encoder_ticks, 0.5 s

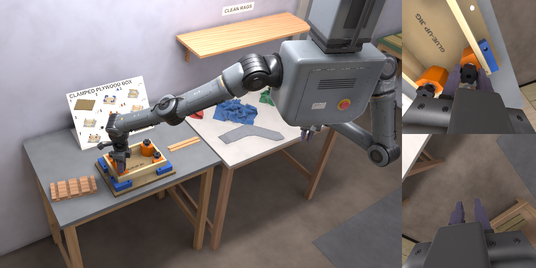R joints -32 12 -18 128 5 -94 30, 231 -180 228, 0 0 -100, -23 -97 0, 22. L joints 13 51 -4 23 -58 -24 -86, 271 705 109, 0 0 -100, -95 31 0, 33. Torso joints 748. Base. Camera -1039 721 1420, 74 -21 -64, -21 -97 8
1689,2187,1841,3502,2106,979,2387,22,2199,2630,2008,2315,1392,1772,1072,33,748,0,0,2048

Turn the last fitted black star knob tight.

1689,2187,1841,3502,2106,979,2387,22,2201,2631,2001,2314,1392,1777,1048,47,748,0,0,2048
